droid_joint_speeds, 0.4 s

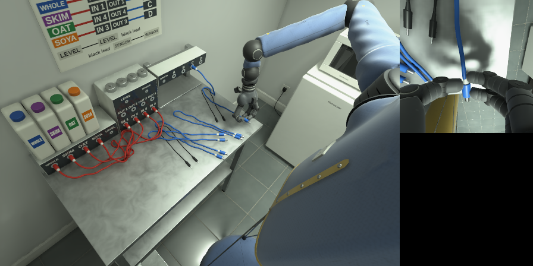R joints 96 73 -121 124 -72 0 -112, 463 -447 45, -20 8 -98, -33 -94 -1, 7, tips 0 -17 158, 15 9 160, -15 17 160. Torso joints 796. Base. Camera 244 391 898, 31 -55 -77, -80 -59 10

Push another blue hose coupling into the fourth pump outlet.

[0.10, 0.01, 0.22, -0.04, 0.08, 0.36, 1.30, 1.00, 0.000, 0.005, -0.004, 0.000, -0.004, -0.003, 0.000, -0.005, -0.003, 0.009, 0.000, 0.000, 0.000]
